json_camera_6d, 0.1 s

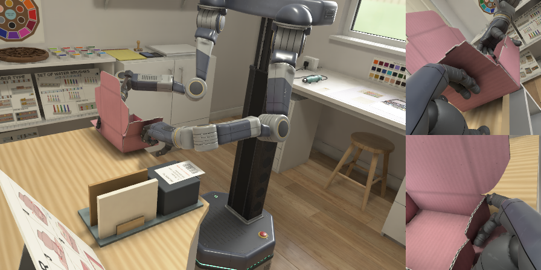R -309 -33 1260, 47 84 -28, -75 21 -63, 96, tips 15 -23 118, 24 131 109, 5 63 123, -9 33 67, -19 33 62. L -159 38 1090, -50 59 63, 62 76 -21, 48, tips 15 -20 124, 26 -83 126, 6 -85 127, -10 -40 66, -22 -39 60. Base. Camera 1389, 10 -90 -43
{"right": {"position": [-0.309, -0.033, 1.260], "rotation": [0.471, -0.506, -0.722, -0.746, 0.209, -0.633], "gripper": 0.096, "thumb": [0.015, -0.023, 0.118], "index": [0.024, 0.131, 0.109], "middle": [0.005, 0.063, 0.123], "ring": [-0.009, 0.033, 0.067], "little": [-0.019, 0.033, 0.062]}, "left": {"position": [-0.159, 0.038, 1.090], "rotation": [0.601, -0.290, 0.745, 0.621, 0.757, -0.206], "gripper": 0.048, "thumb": [0.015, -0.020, 0.124], "index": [0.026, -0.083, 0.126], "middle": [0.006, -0.085, 0.127], "ring": [-0.010, -0.040, 0.066], "little": [-0.022, -0.039, 0.060]}, "base": [0.000, 0.000, 0.000]}

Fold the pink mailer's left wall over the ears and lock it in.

{"right": {"position": [-0.307, -0.025, 1.260], "rotation": [0.465, -0.510, -0.724, -0.742, 0.221, -0.632], "gripper": 0.096, "thumb": [0.017, -0.019, 0.120], "index": [0.024, 0.126, 0.113], "middle": [0.004, 0.065, 0.126], "ring": [-0.010, 0.033, 0.067], "little": [-0.018, 0.034, 0.062]}, "left": {"position": [-0.155, 0.039, 1.085], "rotation": [0.594, -0.293, 0.749, 0.629, 0.749, -0.206], "gripper": 0.040, "thumb": [0.015, -0.021, 0.124], "index": [0.024, -0.075, 0.125], "middle": [0.006, -0.077, 0.126], "ring": [-0.010, -0.040, 0.067], "little": [-0.021, -0.039, 0.060]}, "base": [0.000, 0.000, 0.000]}
